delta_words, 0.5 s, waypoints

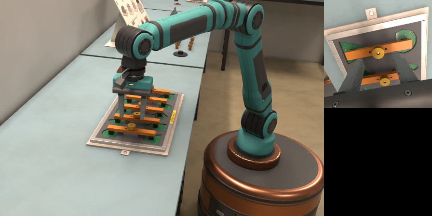R -59 552 1062, 0 100 0, -99 0 14, 52. Camera 647, 3 44 90, 100 -6 0

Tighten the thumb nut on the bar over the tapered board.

R up 87 near 1 tipaway 0 open 58
